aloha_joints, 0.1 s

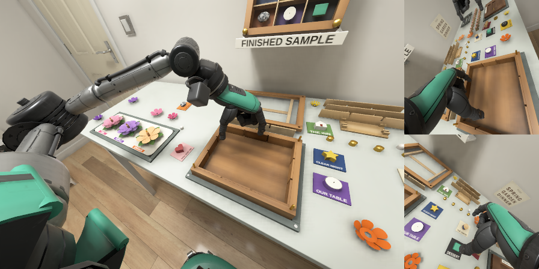R joints 125 73 -83 130 -101 86 -122, 481 -216 969, 0 0 -100, 100 -1 0, 57, tips 15 -2 124, 15 96 125, 6 43 74, -10 40 66, -22 39 59. L joints 103 67 -73 127 97 -65 2, 456 117 908, 0 -1 -100, -52 86 0, 57, tips 15 2 125, 15 -95 126, 7 -43 74, -10 -40 66, -22 -39 59. Torso joints 129. Base. Head 31 30. Camera 202 47 1164, 57 45 -69, 50 -86 -15
[1.797, 1.170, -1.268, 2.212, 1.687, -1.132, 0.028, 0.59, 0.015, 0.002, 0.125, 0.015, -0.095, 0.126, 0.007, -0.043, 0.074, -0.010, -0.040, 0.066, -0.022, -0.039, 0.059, 2.190, 1.268, -1.456, 2.275, -1.763, 1.494, -2.129, 0.59, 0.015, -0.002, 0.124, 0.015, 0.096, 0.125, 0.006, 0.043, 0.074, -0.010, 0.040, 0.066, -0.022, 0.039, 0.059, 0.129, 0.000, 0.000, 0.000, 0.544, 0.519]

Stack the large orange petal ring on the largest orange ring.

[1.796, 1.169, -1.269, 2.209, 1.687, -1.133, 0.027, 0.59, 0.015, 0.002, 0.125, 0.015, -0.095, 0.126, 0.007, -0.043, 0.074, -0.010, -0.040, 0.066, -0.021, -0.039, 0.059, 2.188, 1.267, -1.457, 2.272, -1.764, 1.493, -2.130, 0.60, 0.015, -0.003, 0.124, 0.015, 0.096, 0.125, 0.006, 0.043, 0.074, -0.010, 0.040, 0.066, -0.021, 0.039, 0.058, 0.129, 0.000, -0.060, -0.002, 0.544, 0.519]
